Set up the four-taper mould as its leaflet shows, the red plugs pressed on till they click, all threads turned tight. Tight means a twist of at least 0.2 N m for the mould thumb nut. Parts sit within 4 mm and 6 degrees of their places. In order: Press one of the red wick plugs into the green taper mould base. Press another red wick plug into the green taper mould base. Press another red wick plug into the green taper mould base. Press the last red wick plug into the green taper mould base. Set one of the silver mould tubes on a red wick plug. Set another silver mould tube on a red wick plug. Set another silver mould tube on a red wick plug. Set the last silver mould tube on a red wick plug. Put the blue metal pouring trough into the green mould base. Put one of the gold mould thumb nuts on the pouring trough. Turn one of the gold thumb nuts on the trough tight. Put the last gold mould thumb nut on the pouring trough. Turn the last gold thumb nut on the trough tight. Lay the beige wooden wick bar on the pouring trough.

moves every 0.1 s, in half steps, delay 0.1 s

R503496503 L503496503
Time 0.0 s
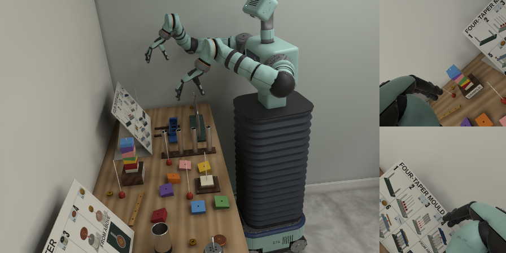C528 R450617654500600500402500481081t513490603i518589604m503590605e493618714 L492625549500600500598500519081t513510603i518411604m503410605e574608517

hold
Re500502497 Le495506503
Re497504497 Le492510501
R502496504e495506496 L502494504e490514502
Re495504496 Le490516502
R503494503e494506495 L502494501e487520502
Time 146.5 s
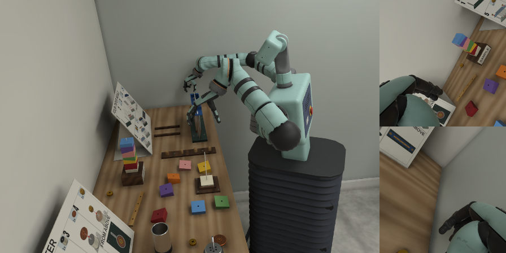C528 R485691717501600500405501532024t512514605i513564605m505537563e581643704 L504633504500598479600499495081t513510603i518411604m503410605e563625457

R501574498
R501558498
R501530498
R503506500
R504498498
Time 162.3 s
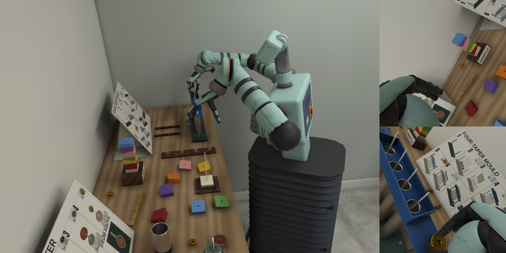C528 R492676680500600500407501463011t512523604i513556605m506538553e582645705 L504633504500598479600499495081t513510603i518411604m503410605e563625457

R503496497500596500500
R501498498500596500500
R503498500502596501500
R503496500503596500500
R501496498501596498500
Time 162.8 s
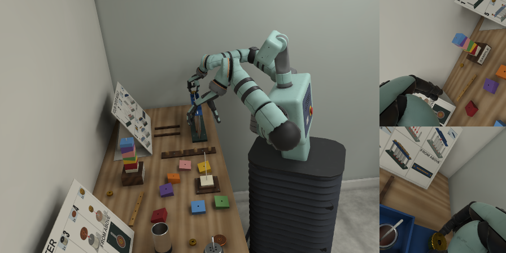C528 R492676680500600499414500551011t512524604i512556605m506538553e579635702 L504633504500598479600499495081t513510603i518411604m503410605e563625457

R501498498501596498500
R503498500501596498500e435448434
R503496500503598497500
R503496500503590497500
R503496500501578498500
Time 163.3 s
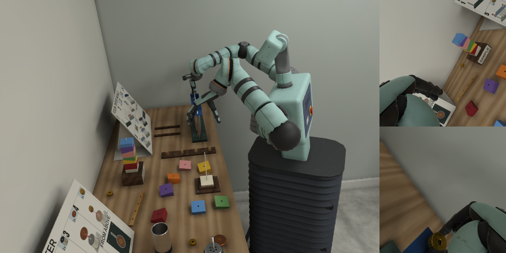C528 R492676680500600499488501599011t512524604i512556605m506538553e563622687 L504633504500598479600499495081t513510603i518411604m503410605e563625457

R503496500501560498500e461474438
R503496500501540498500e473470443
R503496500503522500500t504515496
hold
R503496500500502500500
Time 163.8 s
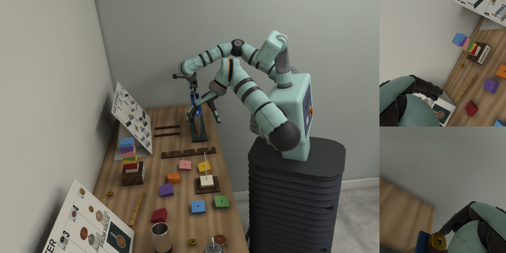C528 R492676680500600500536500593011t513524604i512556605m506538553e555615673 L504633504500598479600499495081t513510603i518411604m503410605e563625457

hold
Rt502514496
R503496500500498500500t501507498i501493498
R503496500500494500500t500499500i500501500
R503496500500486500500
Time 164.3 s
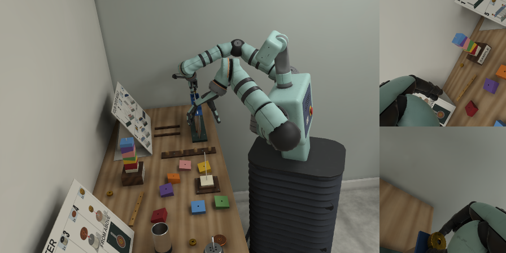C528 R492676680500600500536500593011t513524604i512556605m506538553e555615672 L504633504500598479600499495081t513510603i518411604m503410605e563625457

R503496500500478500500t500498500i500501500
R504498501500464500500t500498500i500501500
R503498503500446500500t500497500i500502500
R503498503498428499500t500495500i501504500m500499504
R503498503497414500500m500499506
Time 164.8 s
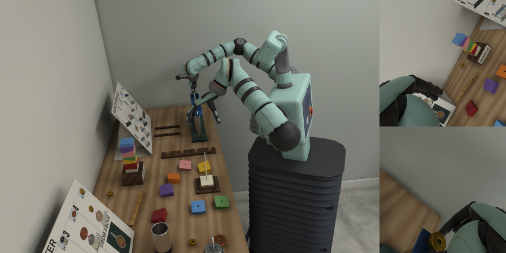C528 R492676680501600500507500600016t513521604i512560605m506538553e559616679 L504633504500598479600499495081t513510603i518411604m503410605e563625457

R504498501499408502500i501501500m500499506
R504498501499406502500m500500505e562536563
R504498501499406502500m500500504
R502498501499406502500
R502498501499406502500
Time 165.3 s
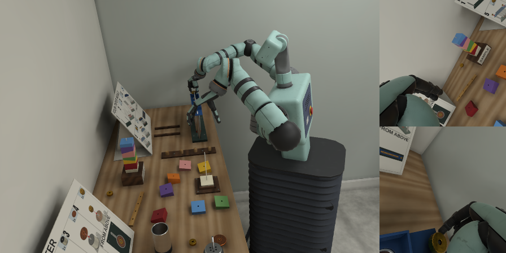C528 R492676680501600500429500570020t513517604i513562605m506536561e575624697 L504633504500598479600499495081t513510603i518411604m503410605e563625457

R503498503500406500500
R504498501498406499500
R503498500497406500500
R502498501497406500500
R502498501497406500500
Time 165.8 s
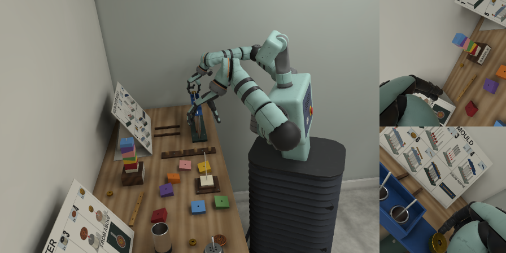C528 R492676680501600502401501488020t513517604i513562605m506537562e585634704 L504633504500598479600499495081t513510603i518411604m503410605e563625457

R500498500497406500500
R500498500497406500500
R501498498497412500500
R503498497498424499500
R503498497501440498500
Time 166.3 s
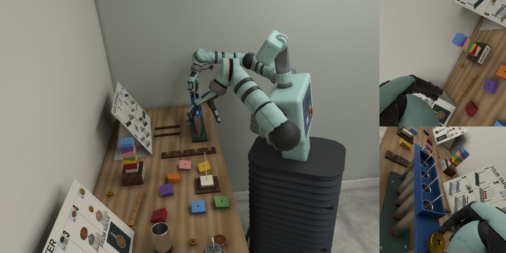C528 R492675680499600500446500416020t513517604i513562605m506537562e574644701 L504633504500598479600499495081t513510603i518411604m503410605e563625457

R503498497501460498500e457512471
R504498498500478500500
R503498500
hold
hold
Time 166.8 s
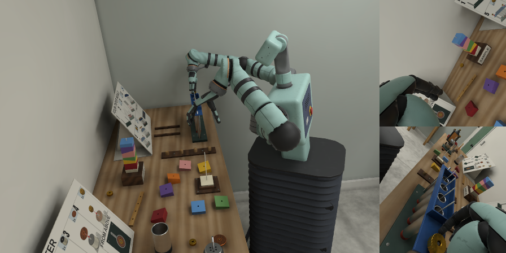C528 R492676680499600500477499403020t513517604i513562605m506537562e565646695 L504633504500598479600499495081t513510603i518411604m503410605e563625457

hold
Rt500504500i500496500
hold
Rt499504500i499496500
Rt499503500i499496500
Rt500501500i500499500
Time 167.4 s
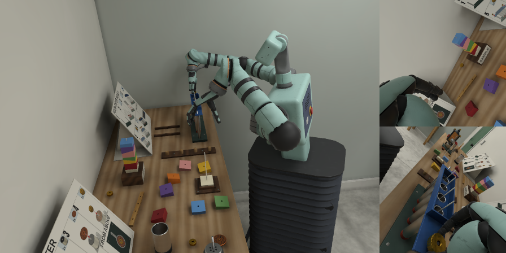C528 R492676680500600500476500403015t513520604i513559605m506537562e565646695 L504633504500598479600499495081t513510603i518411604m503410605e563625457

Rt500506499i501494499m500500499
Rt500508498i501493498m500500497
hold
R503498500500502500500t500509498i501491498m500500497
R503496500500504500500m500500497e498510499
R503496500500512500500e505516504
R503498500500522500500m500500497
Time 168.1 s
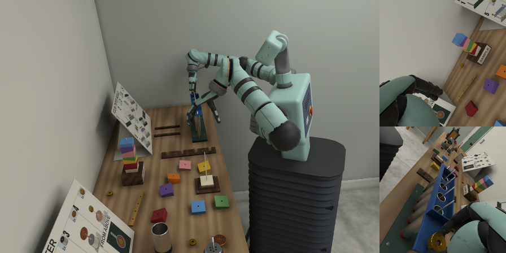C528 R492676680500600500475500403012t513522604i513556605m506537558e565647695 L504633504500598479600499495081t513510603i518411604m503410605e563625457

R503498500500538500500
R503496500500556500500
R504496501500572500500t502509498m500500498
R504498501500586500500t503511497i501491497
R503498500500594500500t503512497i501489497m500501498
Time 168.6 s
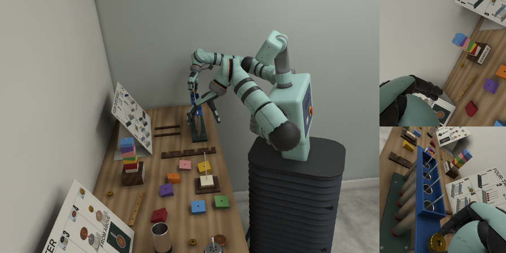C528 R492676680500600501436501423012t511522604i513555605m506537555e575648702 L504633504500598479600499495081t513510603i518411604m503410605e563625457

R503496500500596503500t504514497i502487496
R503496500500596503500t504515496i502486496
R503498500499596502500
R503498497500596500500
R503496497500596500500
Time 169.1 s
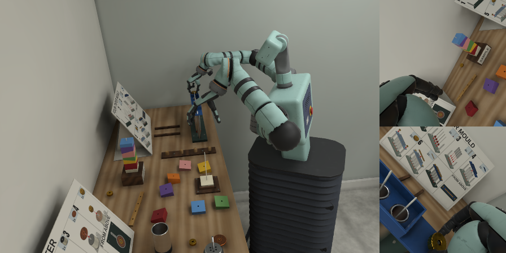C528 R492676680501600500400501503011t512523604i513556605m506538553e584639705 L504633504500598479600499495081t513510603i518411604m503410605e563625457

R501496498502596501500
R503498500502596501500
R503498500501596498500
R501498498501596498500
R501498498501598498500e434446430
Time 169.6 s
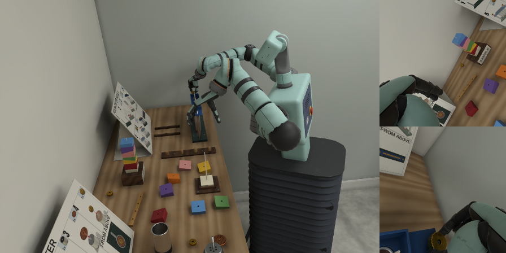C528 R492676680500600499441501580011t513523604i513556605m506538553e572629697 L504633504500598479600499495081t513510603i518411604m503410605e563625457

R503498500501598498500
R503496500503590497500
R501498498503578497500
R501498498501560498500e462474433
R503496500500540500500e476470442
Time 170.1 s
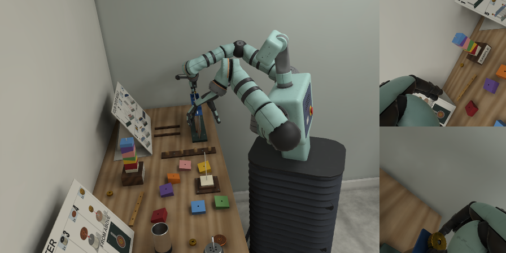C528 R492676680500600499522501598011t513524604i513556605m506538553e557619678 L504633504500598479600499495081t513510603i518411604m503410605e563625457

R503496500502522501500e484480460
R503496500
R503496500500502500500
hold
Rt502508498i502490497
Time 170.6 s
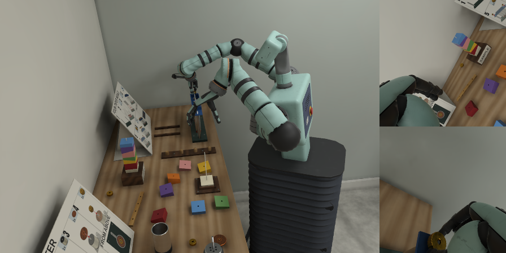C528 R492676680500600500540500591011t513524604i513556605m506538553e554614670 L504633504500598479600499495081t513510603i518411604m503410605e563625457

R503496500500498500500t501504499i501495499
R503496500500494500500t500500499i499500500
R503498500500486500500t500499500i500501500
R503498500500478500500t500499500i500501500
R504496501500464500500t500498501i500501500
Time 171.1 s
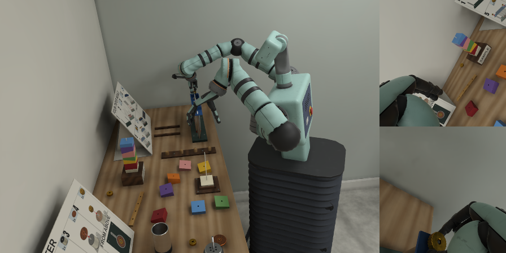C528 R492676680500600500535500594013t513522604i512558605m506538553e555614671 L504633504500598479600499495081t513510603i518411604m503410605e563625457

R503496503500446500500t500497500i500502500
R503498503500428500500t500495500i500503499m500499504
R504500501500414500500i501503500m500500505
R504498501497408500500m500500505
R503496503497406500500i500501500m500500505
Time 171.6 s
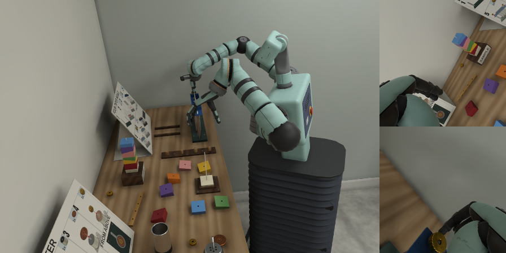C528 R492676680501600501479500598019t513518604i513562605m506537556e565615684 L504633504500598479600499495081t513510603i518411604m503410605e563625457

R503498503499406502500m500499504
R503498503499406502500
R503498500499406502500m499500502
R503498500499406502500
R503500503497406500500m500500501
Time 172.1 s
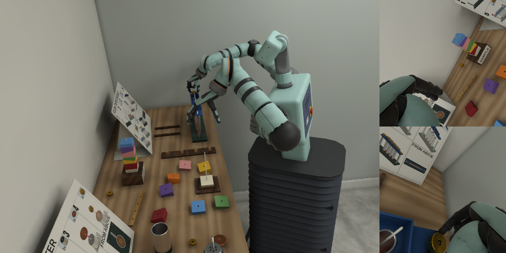C528 R492676679501600501410500544020t513517604i513563605m505536562e581626700 L504633504500598479600499495081t513510603i518411604m503410605e563625457

R503500503497406500500
R502498501497406500500
R502498501498406499500
R500498500498406499500
R501498498497406500500
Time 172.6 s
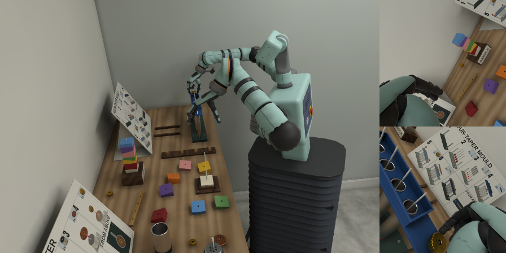C528 R492676680501600502410501457021t513517604i513563605m505536563e583637704 L504633504500598479600499495081t513510603i518411604m503410605e563625457

R501498498497414500500
R501498498500424500500
R503498497500440500500
R503498497498460499500e455514472
R503498500501478498500
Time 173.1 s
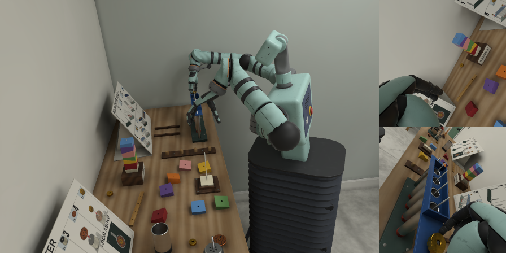C528 R492676680499600500463500407021t513517604i513563605m505536563e569644698 L504633504500598479600499495081t513510603i518411604m503410605e563625457

R503500500501492498500
hold
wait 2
Rt500504500i500496500
hold
Ri500496500
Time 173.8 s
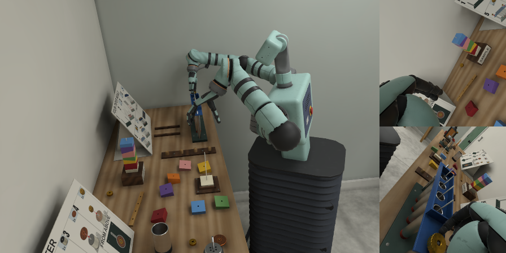C528 R491676680500600500473500404019t513517604i513562605m505536563e566645696 L504633504500598479600499495081t513510603i518411604m503410605e563625457

Rt500503500i500496500
Rt500498500i500496500
Rt500501500i501499500
Rt500506499i501495499m500500498
Rt500511498i501491498m500500497
R504496501500502500500
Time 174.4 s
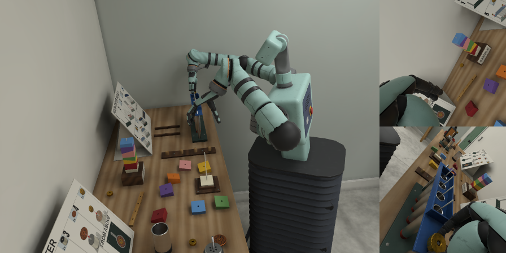C528 R491676680500600500473500404014t513520604i513557605m505536562e566645696 L504633504500598479600499495081t513510603i518411604m503410605e563625457

R504496501500506500500t500511497i501490497m500500497e502510501
R503498500500512500500i502489497m500500497e505520504
R503496500500522500500t500506499i501493498
R503496500500538500500m500500497
R503496500502554501500t501506499i500494499
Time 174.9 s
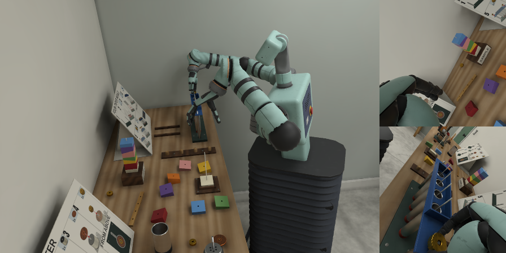C528 R492676680500600500463500407012t512522604i513556605m506536557e568647697 L504633504500598479600499495081t513510603i518411604m503410605e563625457

R504498501502572501500t502508498i500493498m500500497
R503498500499586502500t503510498i501491498
R503496500499594502500t503511497i502489497m500501498
R503496500499596502500t503512497i502488497
R504498498499596502500t503514497i502486496
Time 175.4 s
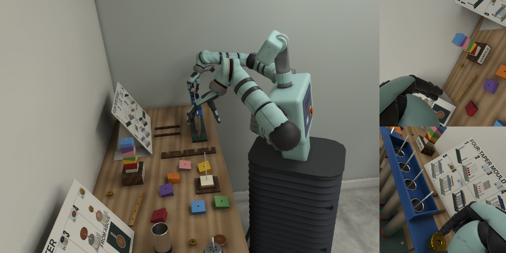C528 R492676680501600501411501454011t512523604i513556605m506537554e582644705 L504633504500598479600499495081t513510603i518411604m503410605e563625457

R504498498499596502500t503514496i502485495
R503496500502596501500
R503496497502596501500
R503498497500596500500
R501498498500596500500
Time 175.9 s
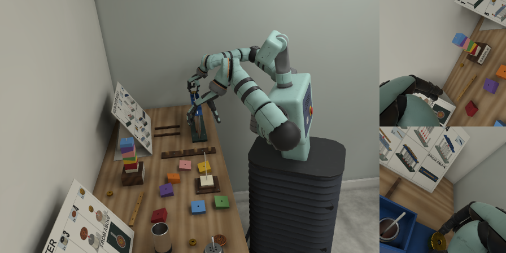C528 R492676680500600500409500542010t512524604i514556605m506537553e581634703 L504633504500598479600499495081t513510603i518411604m503410605e563625457

R501496498501598498500
R503496497501598498500e431450436
R503498497503596500500
R501496498503596497500
R503496500503590497500t505513497i501486496
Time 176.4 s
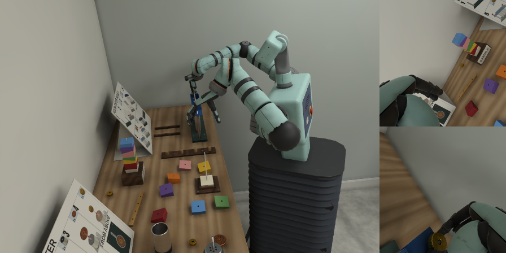C528 R492676680500600499477501597010t512524604i514556605m506537553e565622689 L504633504500598478600499495081t513510603i518411604m503410605e563625457

R504498498501578498500e449472425
R501496498501560498500e462472428
R501496498502540501500e470474437
R503496500502522501500
R502496501500510500500
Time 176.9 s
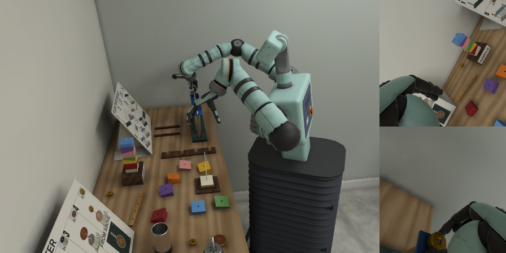C528 R492676680500600500540500591010t514524604i513556605m506537553e554614670 L504633504500598479600499495081t513510603i518411604m503410605e563625457

hold
Rt501511497i502486496
Rt501512496i502485495
R503498500500498500500t501506498i501493498
R503498500500494500500t501500500i500501500
